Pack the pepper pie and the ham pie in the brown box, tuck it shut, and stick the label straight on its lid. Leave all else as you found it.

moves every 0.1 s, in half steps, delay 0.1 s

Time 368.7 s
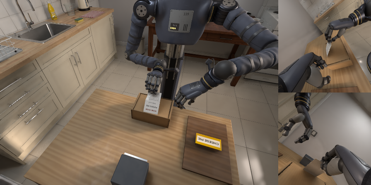C543 R520629388475558422483418445000t515541623i522551625m504552625r487547620l473549609e483635500 L553627366500600500600500495030t515476624i521431625m504430625r488430622l473428609e650578394

R506516513 L461510500500524500500e452502482
R504518512 L456512504500522500500
R504520512 L450514507500518500500
R504522512 L442518514500512500500
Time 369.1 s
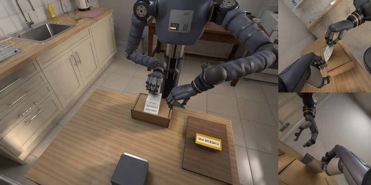C543 R521633391475558422483418445000t515541623i522551625m504552625r487547620l473549609e484635502 L544629367500600500598500478030t515476624i521431625m504430625r488430622l473428609e640579391

R502522511 L437520518500508500500
R502524508 L433520520498506499500
R503524507e494498501 L432520522498506499500
R504522505 L434522523499506502500
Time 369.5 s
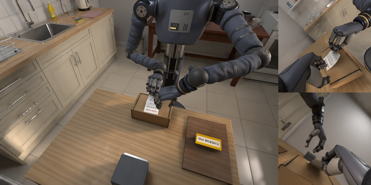C543 R522638393475558422483418445000t515541623i522551625m504552625r487547620l473549609e484635505 L530634371500600500596500472030t515476624i521431625m504430625r488430622l473428609e627582389

R502518504 L438526521499506502500
R501514503 L451530515e453508502
R500510500 L466534511500502500500
R500504500 L481534507
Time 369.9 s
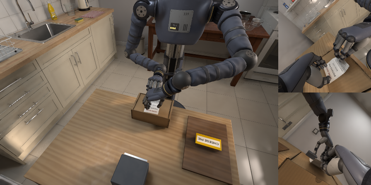C543 R522641394476558422483418445000t515541623i522551625m504552625r487547620l473549609e483635505 L518640374500600500595500468030t515476624i521431625m504430625r488430622l473428609e615585389

L492534504
L498526499
L500518500
L500510500
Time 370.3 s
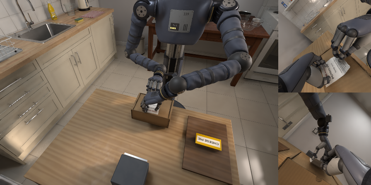C543 R522642394475558422483418445000t515541623i522551625m504552625r487547620l473549609e483635505 L516646375500600500595500468030t515476624i521431625m504430625r488430622l473428609e612588391

Rt500511496i498491496m500496498 L500512500500502500500
Rt500504499i499497499m500499500
Rt500499500i500501500m500501500r500501500l500501500 Lt500499500
Rt500498500i501502500m500502500r500503500l500503500 Lm500500501
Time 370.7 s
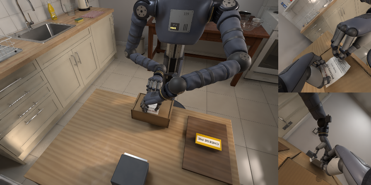C543 R522642394475558422483418445000t515540624i522551626m504552625r487547620l473549609e483635505 L516646375500600500595500467031t515477624i521431625m504431625r488430622l473428609e611588391

Rt500496500i501503500m500504500r500504500l500504500
Rt500496500i501504500m500505500r500505500l500505500
Rt500492500i500508500m500507500r500509500l500510500 Lt500498500
Rt500491501i499507500r500510501l500508500
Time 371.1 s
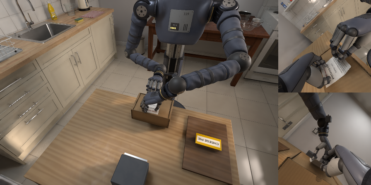C543 R522642394475558422483418445004t515537624i523555625m504557625r487552620l473554609e483635505 L516646375500600500594500467031t515477625i521431625m504431625r488430622l473428609e611588391

Rt500492501r500508501l500506500
Rt500494501i499502500r500505501l500505500
Lt499497499
Rt500498500 Lm500499500
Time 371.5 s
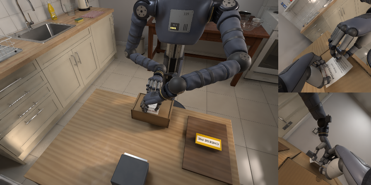C543 R522642394475558422483418445019t515528625i522561625m504561625r487561621l473563609e483635505 L516646375500600500594500467031t515477625i521431625m504431625r488430622l473428609e611588391

hold
Rt500501500
Rt500502500 Lt500497500m500499501
Lt500498500
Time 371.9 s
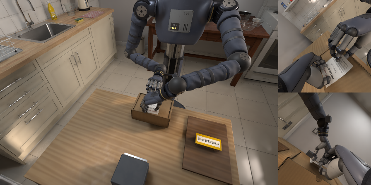C543 R522642394475558422483418445019t515527625i521561625m504561625r487562621l473564609e483635505 L516646375500600500594500467030t515476624i521431625m504431625r488430622l473428609e611588391

Rt500502499 Lt500495499i500502499m500501500
Rt500502499 Lt501490498i500505499m500502499
Rt500502500
Rt500502500 Lm500502500
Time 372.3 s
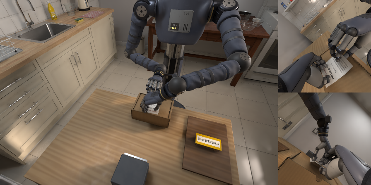C543 R522642394475558422483418445017t515530624i521561625m504561625r487562621l473564609e483635505 L516646375500600500594500467024t515472623i521434624m504432624r488430622l473428609e611589391

R499502497
Lt500500501i500499501m500500501
Lt499503501i500498501m500499501
Lt499505501i500497501
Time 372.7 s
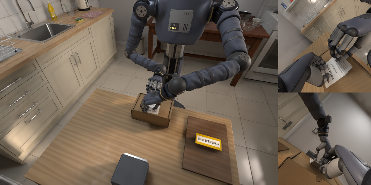C543 R522642394475558422483418445015t515531624i521561625m504561625r487562621l473564609e483635505 L515646375499600500594501467017t516467623i521436624m504433624r488430622l473428609e611589391

Lt499506501m500498501
R500500500 Lt499506501i500496501
Rt500500501
R502502504
R503504509
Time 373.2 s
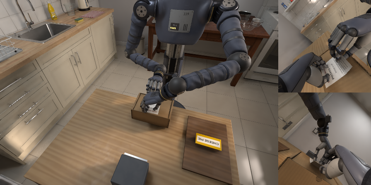C543 R522642394475558422483418445015t515531624i521561625m504561625r487562621l473564609e483635505 L515646375499600500595501467021t516470623i521435625m504433624r488430622l473428609e611589391

R504506512 Lt500504501
R504504515t500500499
R508500520
R510498524t499500499 Lt499504501
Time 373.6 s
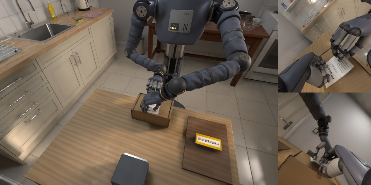C543 R522643395475558422483418445016t515530625i521561625m504561625r487562621l473564609e483634506 L515646375499600500594501467022t516470623i521435625m504433624r488430622l473428609e611589391

R509500526
R509498530504500498500
R500494532512498496500t499492499i500509500m500509500r500509500l500508500
R484488528523498494500t500488500i500513500m500513500r500511500l500511500
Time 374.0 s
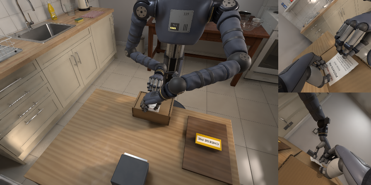C543 R524643400476558422482419444016t515530624i521561625m504561625r487562621l473564609e483634510 L515646376500600500594501467024t518472624i521433625m504432625r488430622l473428609e611589391

R466484515533496491500t500490500m500512500r500511500l500511500
R454484508539496488500r500506500e458484501
R439480505541492489500t500496500i500505500m500505500r500505500l500505500e435476485
R424478502540486491500t501490500i500511500m500511500r500511500l500509500e407460476
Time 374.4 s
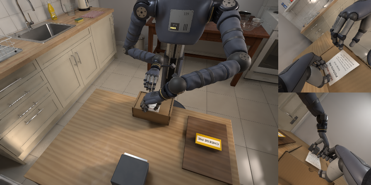C543 R518640406482575437479434428039t514520624i521574625m504574625r487574621l473576609e478631514 L516646376499600500595501467025t517472624i521433625m504432625r488430622l473428609e611589391

R408476501537482491500e377432475
R393472501533478493500m500507500e352392480
R386472501531474497500t500497500l500504500e348354490
R387474499529474496500e367328497
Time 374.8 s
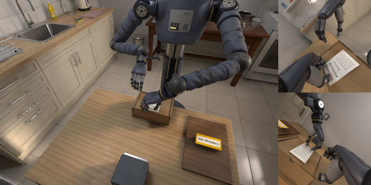C543 R499635407492590458487457410059t515511624i522584625m504584625r487584621l473584609e452616509 L516646376500600500594501467025t517472624i521433625m504432625r488430622l473428609e611589391

R405476499525480495500
R433482499517488497500
R464490500511494498500
R484498499
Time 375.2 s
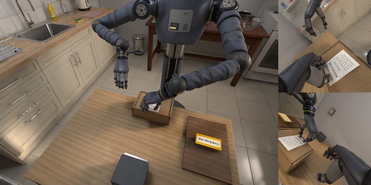C543 R480631407499596473500473404060t515509624i521584625m504584625r487584621l473587610e431584509 L515646376500600500595500467025t517472624i521433625m504432625r488430622l473428609e611588391

hold
R500504500500500500500
hold
hold
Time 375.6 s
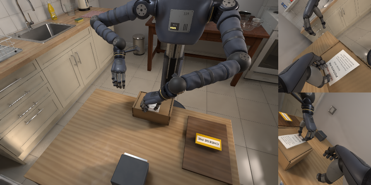C543 R477630408500597476501476403060t515509624i521584625m504584625r487584621l473587610e430581509 L515646376500600500595500467025t517472624i521433625m504432625r488430622l473428609e611588391

R499500497 L504510501
L507510507
L509508518
L513510531
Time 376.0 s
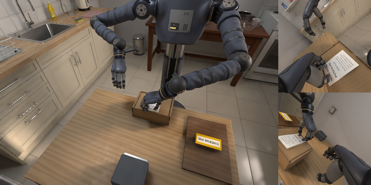C543 R477630408500597476501476403060t515509624i521584625m504584625r487584621l473587610e430581509 L516646376499600500595500467025t516472624i521433625m504432625r488430622l473428609e612589391

L518510538
L517510543
L517510543
L517510543
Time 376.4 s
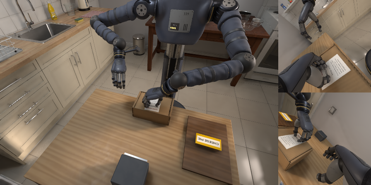C543 R477630408500597476501476403060t515509624i521584625m504584625r487584621l473587610e430581509 L518646384499600499595500467027t514474624i520433625m504432625r488430622l473428609e617589391

L517510543
L517508543
L517508543
L515510542
